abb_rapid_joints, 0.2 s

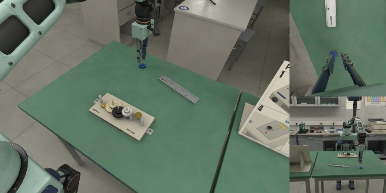R joints -12 68 -18 47 17 67 88, 704 62 75, 0 0 -100, -100 -1 0, 28. Torso joints 384. Base. Camera 109 -293 564, 58 31 -75, 52 -85 5
MoveAbsJ [-12.1,68.0,-17.5,47.2,17.4,67.0,87.9], vmax, fine, tool0;
g_MoveTo 27.8;
Set_torso [383.7];
Set_base [0.0,0.0,0.0];

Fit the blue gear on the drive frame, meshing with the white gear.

MoveAbsJ [-11.2,72.2,-17.4,38.7,17.6,70.2,89.5], vmax, fine, tool0;
